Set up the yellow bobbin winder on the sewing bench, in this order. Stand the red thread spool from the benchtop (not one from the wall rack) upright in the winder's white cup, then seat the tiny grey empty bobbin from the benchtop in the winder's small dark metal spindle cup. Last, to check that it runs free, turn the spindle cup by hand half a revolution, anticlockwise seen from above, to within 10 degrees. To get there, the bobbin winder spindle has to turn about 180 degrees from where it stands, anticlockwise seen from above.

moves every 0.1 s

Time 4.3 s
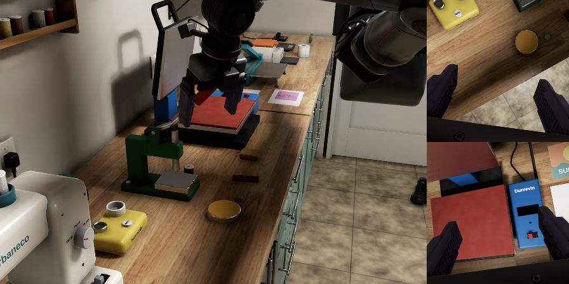C525 R510579656448585507528509596094e618524669 L491585455484595527583498556094e566521396

hold
R500497500 L500497500
R500490500e500491500 L500490500e500491500
R500482500e500482500 L500482500e500482500
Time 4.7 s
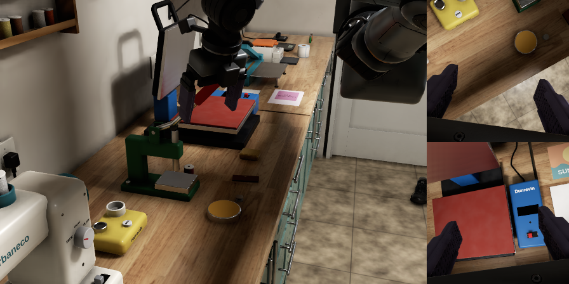C525 R510576656448585507528509596094e618522669 L491581455484595527583498556094e566520396

R500477500e500477500 L499477500e500478500
R500477500e500477499 L500477500e500478500
R500479500e500479500 L500479500e500479500
R500485500e500482501 L500485500e499481499
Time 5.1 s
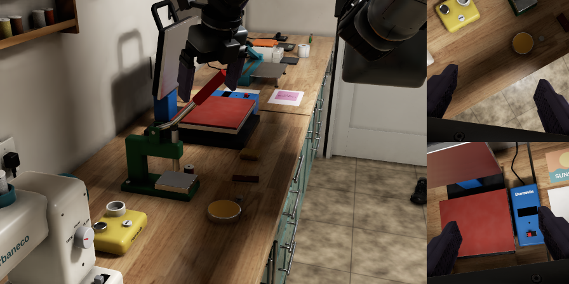C525 R510566656448585507528509596094e618512669 L491572455484595527583498556094e566510396

R500493500 L500493500e499490499
Le500497500
hold
hold
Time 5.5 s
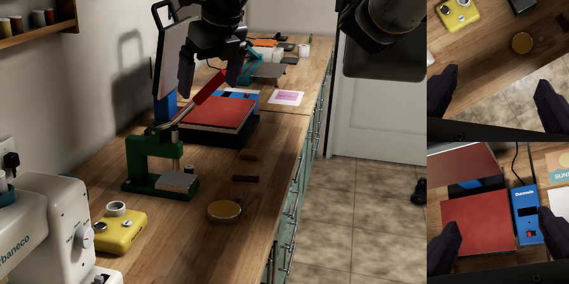C525 R510565656448585507528509596094e618510669 L491571455484595527583498556094e566507396

hold
hold
B499505502
B498513507
B497523513
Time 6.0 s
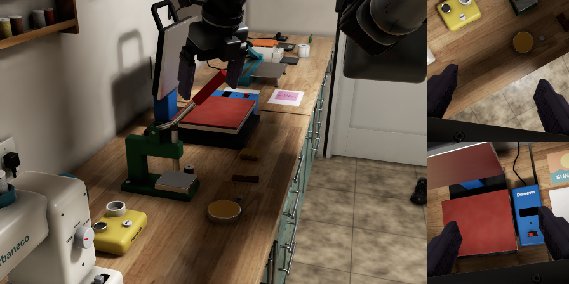C525 R509565654448585507527509596094e617510667 L491571452484595527582498557094e567507393

B496533518
B494542523
B493549527
B492555530
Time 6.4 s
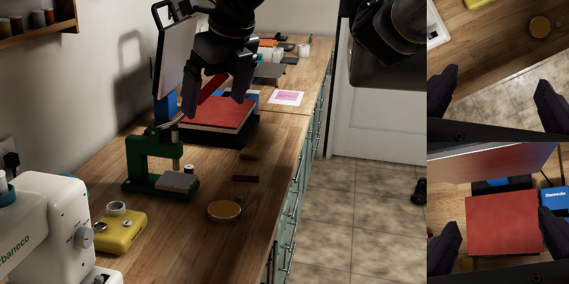C525 R498565629448585503521509597094e604510650 L494571428482595526578498562094e573507374

B491560533
B490564535
B489565536
B489565535
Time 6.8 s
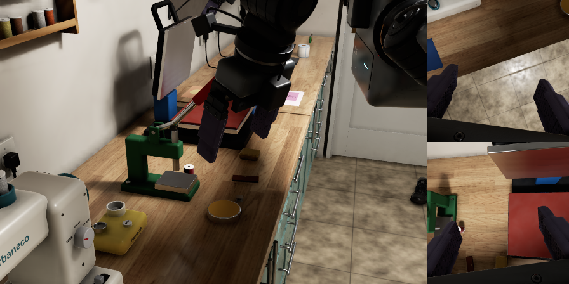C525 R484565590448585497510509599094e588510622 L502571389479595524571498570094e587507344

B490564535
B491561534
B491557531
B492551528
